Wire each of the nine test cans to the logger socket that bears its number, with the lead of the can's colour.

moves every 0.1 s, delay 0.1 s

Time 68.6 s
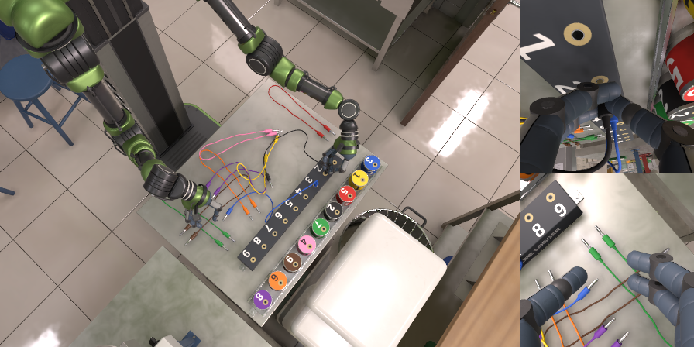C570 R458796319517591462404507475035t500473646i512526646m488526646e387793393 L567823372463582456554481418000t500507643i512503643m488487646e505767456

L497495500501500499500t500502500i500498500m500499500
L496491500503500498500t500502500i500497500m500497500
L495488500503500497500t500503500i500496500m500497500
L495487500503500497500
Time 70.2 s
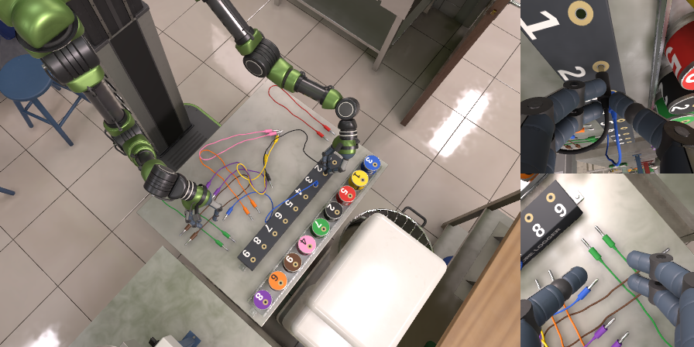C570 R458796319517591462404507475035t500473646i512526646m488526646e387793393 L565819372465585460554483417002t500510645i512491647m488490647e502769456

Lt500493497i500506498m500505498
Lt500478487i500517491m500517491
Lt500465474i500530482m500529482
Lt500463470i500533479m500533479
Lt500467474i500525484
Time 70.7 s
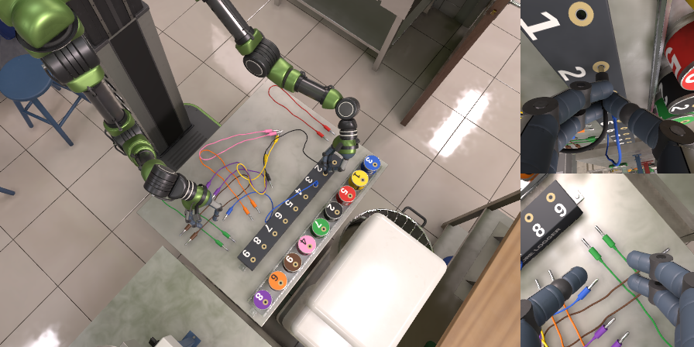C570 R458796319517591462404507475035t500473646i512526646m488526646e387793393 L565818372465585460554483417000t500505644i512496645m488491647e502769456

Lt500471479i500519488m500530482
Lt500475483i500512492m500528484
Lt500472480i500515490m500531482
L498501502t500469476i500518487m500534479
L498504502
L498508502
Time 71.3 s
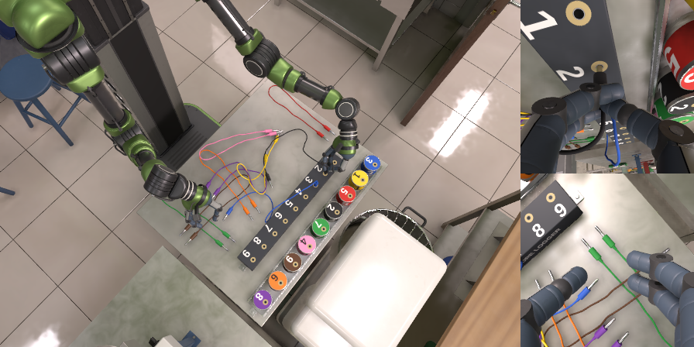C570 R458796319517591462404507475035t500473646i512526646m488526646e387793393 L565819372465585460554483417000t500502642i512505641m488491647e502769456

L498513502
L497518502
L497523503
L496525503
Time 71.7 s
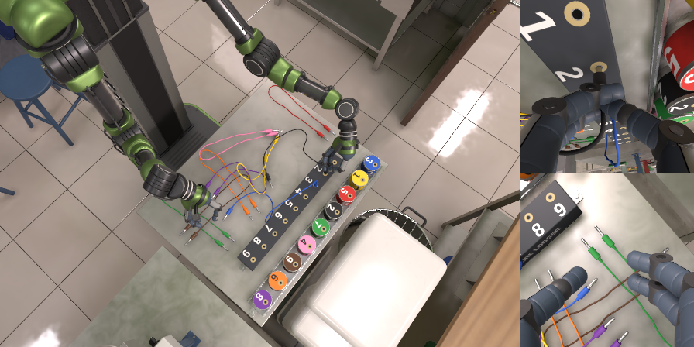C570 R457795319517591462404507475035t500473646i512526646m488526646e387793393 L565819371465584459554482418000t500502641i512505641m488491647e503769456

L496524503
L495514503
L497506504
L497500503
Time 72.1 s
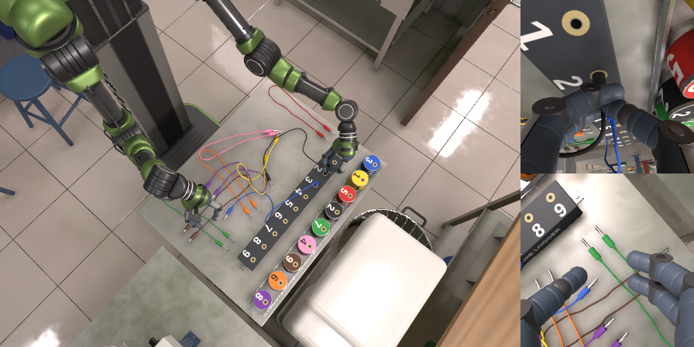C570 R458796319517591462404507475035t500473646i512526646m488526646e387793393 L565822371465584459554482418000t500502641i512506641m488492646e504768455

L497495503
L497493503
hold
hold
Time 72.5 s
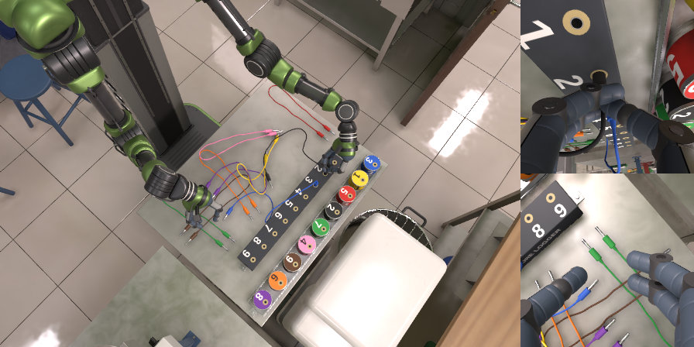C570 R458796319517591462404507475035t500473646i512526646m488526646e387793393 L565822371465585460554483417000t500502641i512506641m488492647e503769456

hold
L497495503
hold
Lt500472479i500515490m500533479
L497497503t500483488i500505496m500523486
L497499503t500507501i500484504m500501496
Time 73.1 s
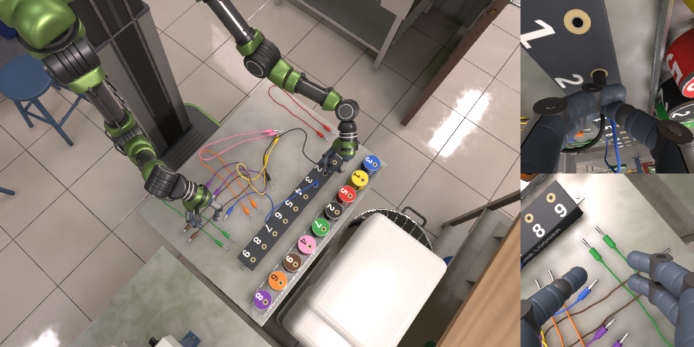C570 R458796319517591462404507475035t500473646i512526646m488526646e387793393 L566821371466585460554483417000t500500640i512507640m488491648e502769456

Lt500525505i500470506m500485499
Lt500529505i500470506m500482499
L499494502t500531506m500481500
L502487503t500514502m500491500
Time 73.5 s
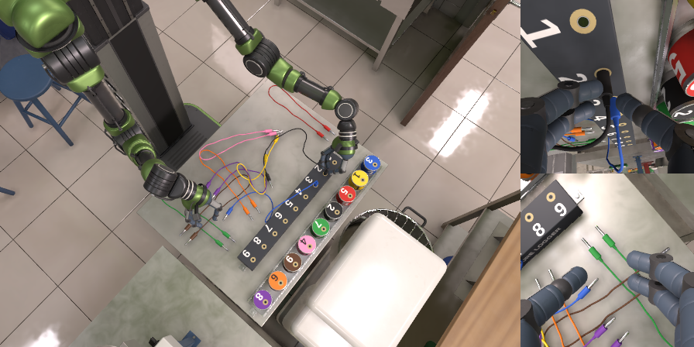C570 R458795319517591462404507475035t500473646i512526646m488526646e387793394 L565821372465585460554483417023t500522645i512483645m488479646e502769456

L504472506499501499500t500502500
L502459507498504497500m500501500
L487453502493513490500t500497500
L469455494487524482500i500499500
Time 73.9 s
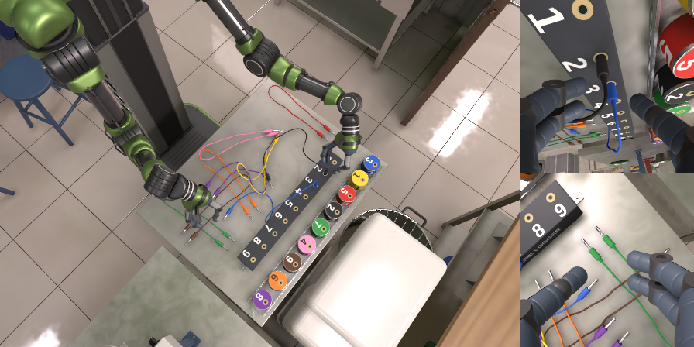C570 R458796319517591462404507475035t500473646i512526646m488526646e387793393 L566813373466585460552481417038t500529645i512475646m488473646e502770457

L452466486482533475500
L444476481480537472500
L440487478479539470500
L439494477478540470500
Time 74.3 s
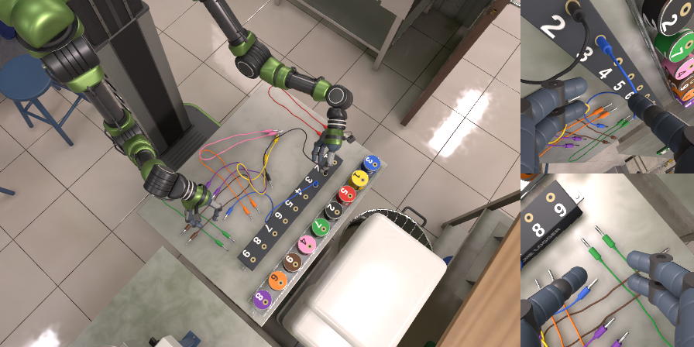C570 R458796319517591462404507475035t500473646i512526646m488526646e387793393 L551800369475585454509454411036t500528646i512474646m488474646e495776459

L438500477478541470500
L439504478478540470500
L439510478478540470500
L440513478478540471500
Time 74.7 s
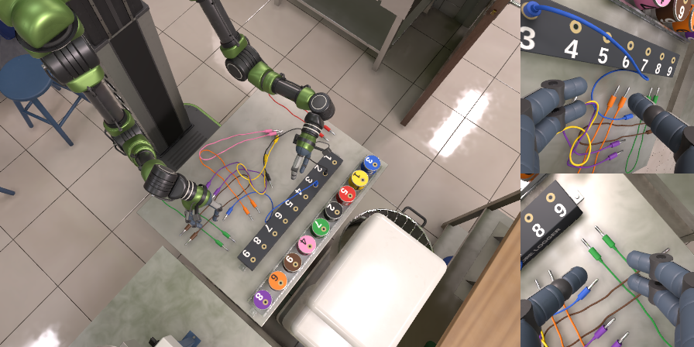C570 R458796319517591462404507475035t500473646i512526646m488526646e387793393 L531800361480580443452442435036t500528646i512474646m488474646e486781460

L441518478478540471500
L443521479478540470500
L444525479478540470500
L445527479478540470500
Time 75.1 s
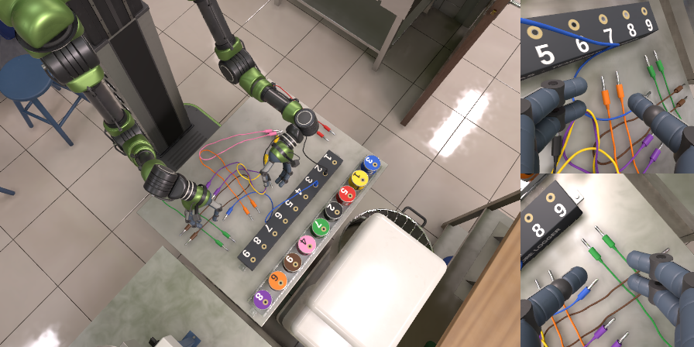C570 R458796319517591462404507475035t500473646i512526646m488526646e387793393 L511807353478571433412455481036t500528646i512474646m488474646e480783458

L445528479479540470500
L446529480479540470500
L447530480479540470500
L448531481479539471500
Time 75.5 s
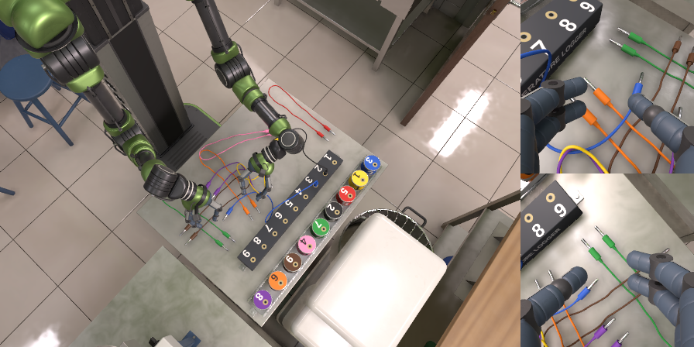C570 R458796319517591462404507475035t500473646i512526646m488526646e387793393 L492817346469563428406491532036t500528646i512474646m488474646e477781452

L454532483482534474500
L462531486485529478500
L473526491489520485500
L483519495493513490500
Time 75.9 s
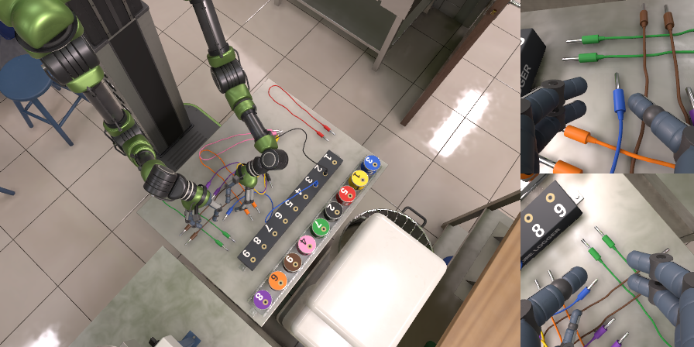C570 R458796319517591462404507475035t500473646i512526646m488526646e387793393 L477828340459558430428526564036t500528646i512474646m488474646e473779445

L492510498496507495500
L497504500
hold
hold
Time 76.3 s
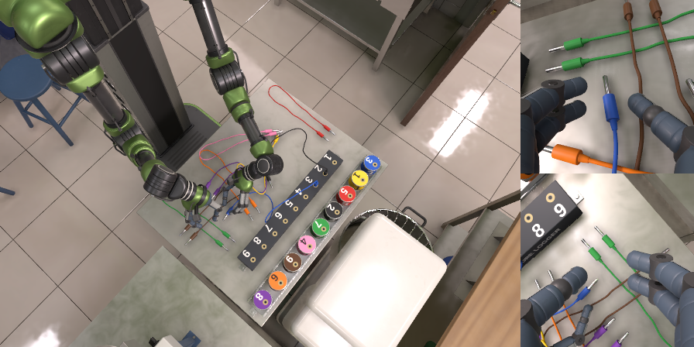C570 R458796319517591462404507475035t500473646i512526646m488526646e387793393 L474832339456557431435533569036t500528646i512474646m488474646e472777442

hold
L500505500502501499500t500495500i500505500m500504500
L501511500503502498500
L501515500503502498500t500495500
L500515500t500494500i500505500m500504501
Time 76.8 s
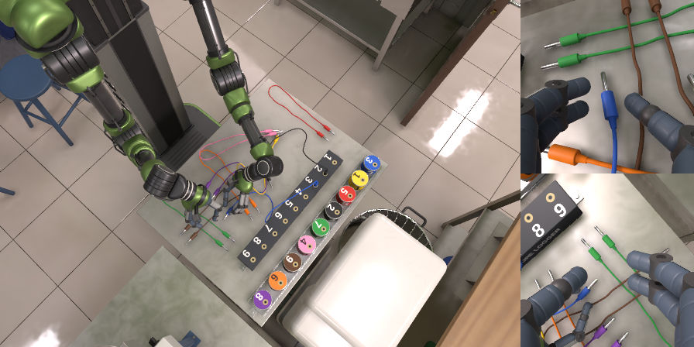C570 R458796319517591462404507475035t500473646i512526646m488526646e387793393 L474834339456559433437533570029t500524646i512478647m488477646e473776441

L500511501t500495500i500505500m500504501
L500507501t500495500i500505500m500504500
Lt500496500i500505500m500506500
Lt500496501i500505500m500506500
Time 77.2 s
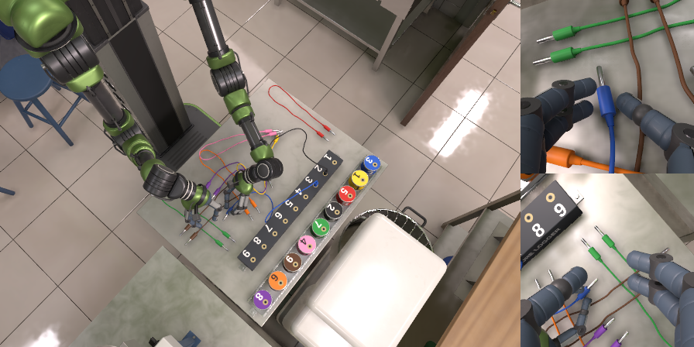C570 R458795319517591462404507475035t500473646i512526646m488526646e387793393 L473837339455560434438532571017t500516645i512483647m488481647e473774438

Lt500497501i500505500m500505500
Lt500497501i500505500m500506500
Lt500502501i500505500m500503500
Li500505500m500501500
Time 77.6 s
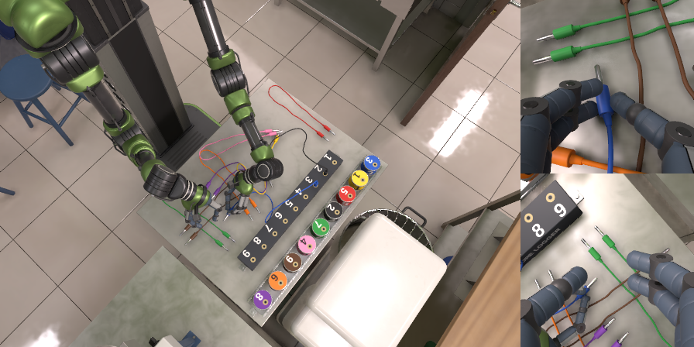C570 R458796319517591462404507475035t500473646i512526646m488526646e387793393 L474837338455560433438533571007t500511645i512488647m488486647e474774438

Li500505500
Li500505500
Lt500497499i500503499m500505499
Lt500488495i500509496m500512496
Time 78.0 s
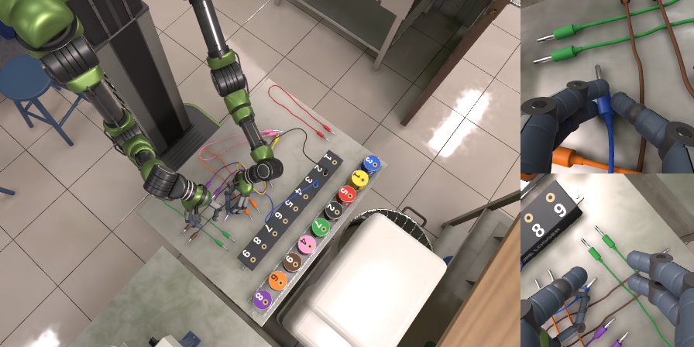C570 R458796319517591462404507475035t500473646i512526646m488526646e387793393 L474837338456560433438533571005t500512645i512494647m488486647e474774438

Lt500479489i500514492m500519492
Lt500478487i500515491m500521490
Lt500481489m500523489
Lt500483491i500510495m500523490
